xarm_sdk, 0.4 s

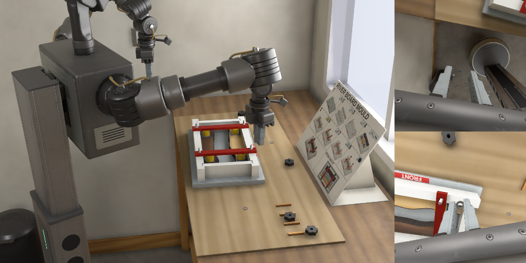R 547 -235 1027, 0 0 -100, -7 -100 0, 14. L 402 297 1135, 0 0 -100, -48 -88 0, 32. Base. Camera -464 -1540 1904, 45 77 -45, 85 -52 -4
right.set_servo_cartesian([546.9, -235.2, 1027.3, 179.8, -0.1, -4.1])
right.set_gripper_position(108)
left.set_servo_cartesian([402.2, 296.5, 1135.2, -179.9, 0.1, -28.4])
left.set_gripper_position(251)
base.move(0.0, 0.0, 0.0)

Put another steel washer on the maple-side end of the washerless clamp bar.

right.set_servo_cartesian([549.3, -188.4, 1033.3, 179.8, 0.0, -4.1])
right.set_gripper_position(0)
left.set_servo_cartesian([402.1, 296.3, 1135.3, -179.8, 0.1, -28.4])
